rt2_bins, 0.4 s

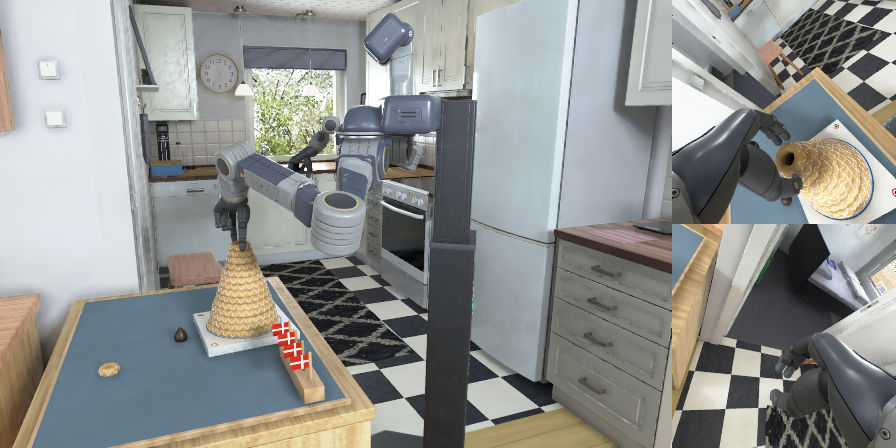R 457 -385 291, 1 0 -100, 98 20 1, 23, tips 15 28 124, 24 66 125, 6 65 125, -10 40 66, -22 39 60. L 371 271 240, 0 0 -100, -58 81 0, 53, tips 15 -13 125, 24 -80 126, 7 -81 125, -10 -41 63, -22 -40 57. Base. Camera -175 1310 547, 27 -94 -22, -96 -28 -1

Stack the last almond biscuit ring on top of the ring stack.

0 128 128 128 128 128 128 195 128 128 128 128 128 128 128 128 128 128 128 128 128 128 128 128 128 130 128 128 128 115 128 128 128 128 128 128 128 128 128 128 129 129 128 129 130 128 128 128
